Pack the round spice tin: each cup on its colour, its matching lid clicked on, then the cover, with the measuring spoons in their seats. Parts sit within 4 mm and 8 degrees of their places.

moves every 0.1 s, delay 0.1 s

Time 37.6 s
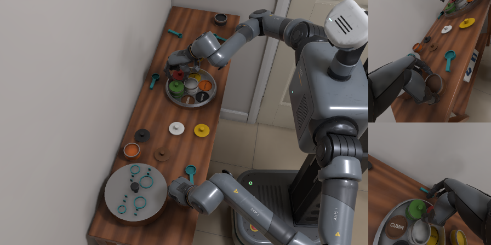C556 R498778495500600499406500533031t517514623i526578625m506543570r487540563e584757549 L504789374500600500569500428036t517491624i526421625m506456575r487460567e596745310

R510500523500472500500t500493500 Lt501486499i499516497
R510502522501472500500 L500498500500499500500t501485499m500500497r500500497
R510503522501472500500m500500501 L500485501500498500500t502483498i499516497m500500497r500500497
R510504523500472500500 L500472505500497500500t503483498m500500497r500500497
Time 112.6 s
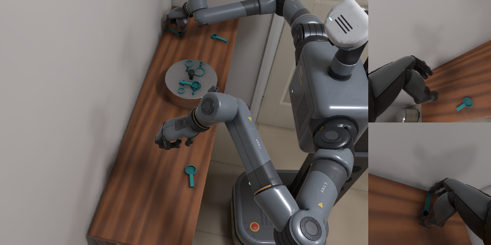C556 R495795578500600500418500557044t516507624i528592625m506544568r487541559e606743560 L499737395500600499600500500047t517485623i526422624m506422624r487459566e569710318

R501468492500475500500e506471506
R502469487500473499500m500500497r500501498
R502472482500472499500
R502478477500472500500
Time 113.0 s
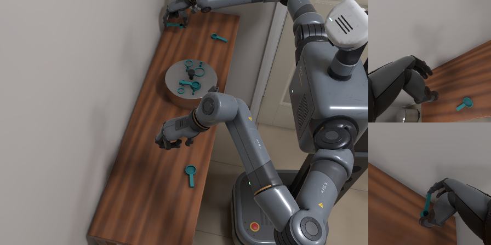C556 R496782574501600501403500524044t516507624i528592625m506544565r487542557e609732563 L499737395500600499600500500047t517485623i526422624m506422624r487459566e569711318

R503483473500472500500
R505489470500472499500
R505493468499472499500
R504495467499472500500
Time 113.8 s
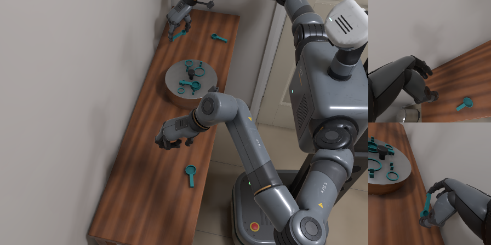C556 R499774547500600501418501442044t517507624i528592625m506544564r486542556e607732562 L499737395500600499600500500047t517485623i526422624m506422624r487459566e569711318

R504496468499472500500
R504496468499473499500
R504496468500473499500
R504495468500472500500
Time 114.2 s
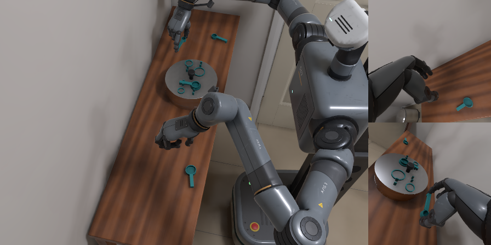C556 R501772533500600500449500414044t517507624i528592625m506544564r486542556e599736561 L499737395500600499600500500047t517485623i526422624m506422624r487459566e569711318

R505496467500472500500t503510500m500501500
R505496467500473499500
R504495468500473499500
R504495467500473499500
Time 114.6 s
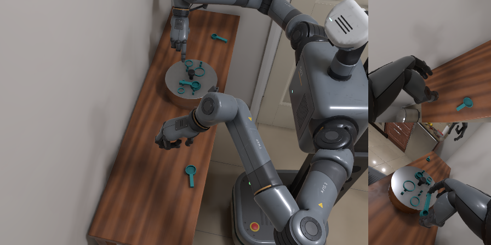C556 R503770519500600501489501401045t518507624i528592625m506545563r486542556e589739558 L499737395500600499600500500047t517485623i526422624m506422624r487459566e569711318

R504496467500473500500
R504496467499472500500
R504495468499472499500e472496486
R504495467500473499500e474484489
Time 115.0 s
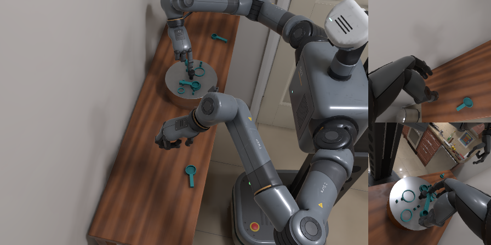C556 R505768504500600500531500405045t518507624i528592625m506545564r486542556e576742552 L499737395500600499600500500047t517485623i526422624m506422624r487459566e569711318

R504495467500473500500e475479489
R505496467500472500500e475479487
R505496466500472500500e475478485
R504498467500473500500e473478481
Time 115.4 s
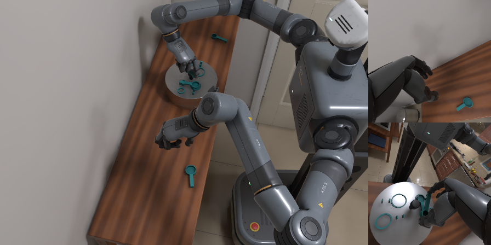C556 R507766490500600501568500426045t518507624i528592625m506545564r486542556e565734546 L499737395500600499600500500047t517485623i526422624m506422624r487459566e569710318

R504501468499473500500e475478480
R503509475499474500500t500510500e480485481
R502517484500477500500e483490482
R501524492500485500500e490493489
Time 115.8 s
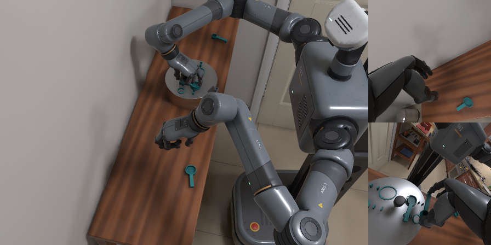C556 R508768478500600500591500459045t517507624i528592625m506545564r486542556e554726538 L499736395500600499600500500047t517485623i526422624m506422624r487459566e569710318

R501525498500493500500e497497497
R500515501e499498499
hold
hold
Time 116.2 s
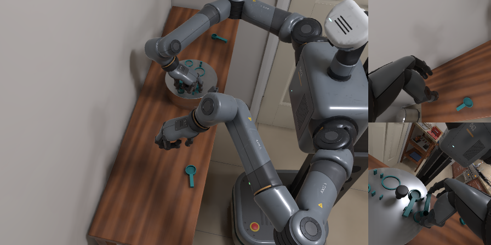C556 R508776477500600501595500469045t517507624i528592625m506545564r486542556e551724535 L499737395500600499600500500047t517485623i526422624m506422624r487459566e569711318

hold
R500500501500501500500
R498501502500503500500
R498501503500504500500
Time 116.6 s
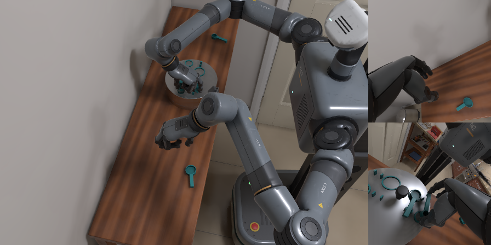C556 R508776477500600501595500467045t517507624i528592625m506545564r486542556e551724535 L499737395500600499600500500047t517485623i526422624m506422624r487459566e569711318

R498501503500503500500
hold
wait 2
R500501500
R500502501
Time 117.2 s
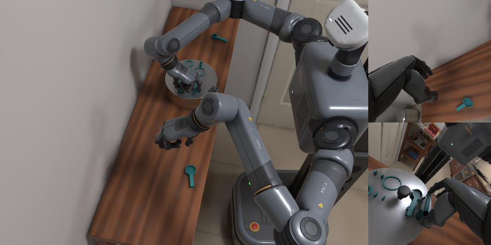C556 R507777478500600501593500464045t517507624i528592625m506545564r486542556e552724536 L499737395500600499600500500047t517485623i526422624m506422624r487459566e569711318

R500504501
R500505500
R500506500
R500505500
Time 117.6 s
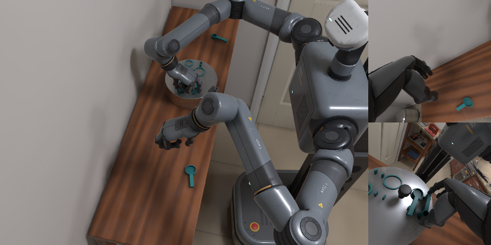C556 R507778478500600501593500464045t517507624i528592625m506545564r486542556e552725536 L499737395500600499600500500047t517485623i526422624m506422624r487459566e569711318

R501503500
hold
Rt503510500
hold
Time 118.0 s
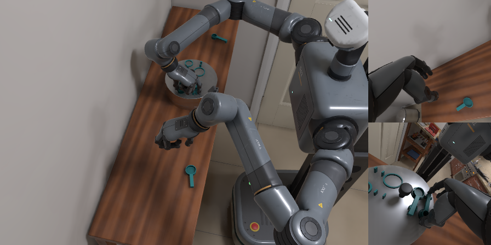C556 R507780478500600501593500464045t517507624i528592625m506545564r486542556e552725536 L499737395500600499600500500047t517485623i526422624m506422624r487459566e569711318

Rt502508500i499493500
R500499500t500503500i500497500
Rt499500500i500501500
R500499500t499499500i500501500
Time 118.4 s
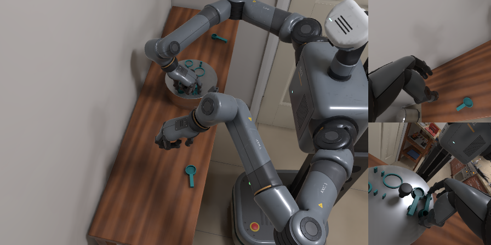C556 R507780478500600501593500464046t518507624i528592625m506545564r486542556e552725536 L499737395500600499600500500047t517485623i526422624m506422624r487459566e569711318

Rt499498500i500502500
Rt500497500i500502500
R500497500t500492500i501505500m500500502r500499502
R500483500t500486499i501510499m500499505r500499505
